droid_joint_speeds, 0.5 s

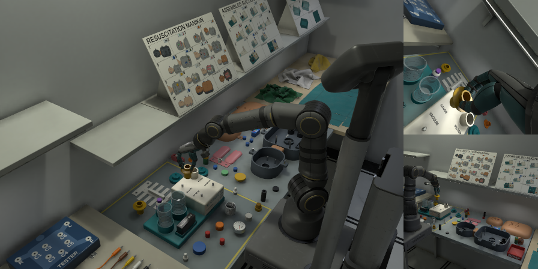R joints -45 -2 -35 117 1 27 -3, 479 87 208, 1 0 -100, 98 21 1, 19, tips 13 22 104, 21 54 105, 6 54 105. Torso joints 515. Base. Camera -160 892 1018, 48 -68 -55, -82 -58 0

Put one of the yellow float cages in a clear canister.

[-0.04, 0.20, 0.14, 0.07, 0.19, -0.25, -0.12, 0.94, 0.000, 0.000, 0.000, 0.000, 0.000, 0.000, 0.000, 0.000, 0.000, 0.000, 0.000, 0.000, 0.000]
